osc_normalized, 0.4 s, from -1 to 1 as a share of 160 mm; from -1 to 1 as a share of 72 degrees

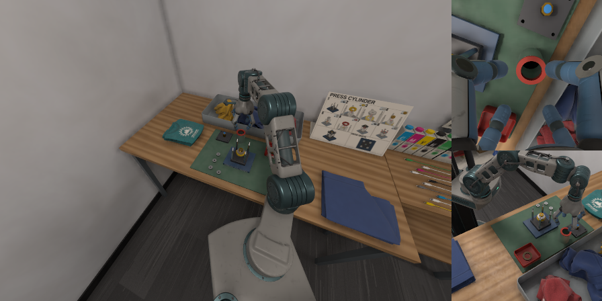R 683 -70 160, -1 0 -100, 56 -83 -1, 72, tips 0 -45 157, 45 0 157, 0 46 157, -46 0 157. Base. Camera 17 149 733, 64 -12 -76, -18 -98 0

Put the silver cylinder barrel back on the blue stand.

[0.034, -0.005, -0.030, 0.000, 0.000, 0.000, 0.10, 0.000, 0.000, 0.000, 0.000, 0.000, 0.000, 0.000, 0.000, 0.000, 0.000, 0.000, 0.000, 0.000, 0.000, 0.000]
